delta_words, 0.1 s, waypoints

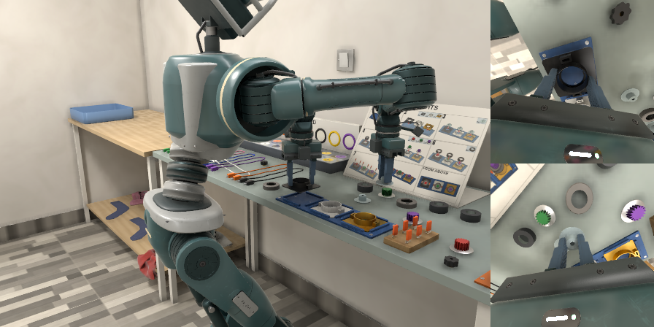R 393 373 1179, 0 100 0, 20 0 -98, 21. L 157 394 1230, -1 100 1, 99 1 12, 55. Base. Camera 456, -1 26 96, 100 3 0

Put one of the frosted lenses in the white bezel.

R left 1 away 1 tipaway 0 close 6 L right 6 down 18 near 15 tipnear 1 tipleft 1 close 6 B500500500
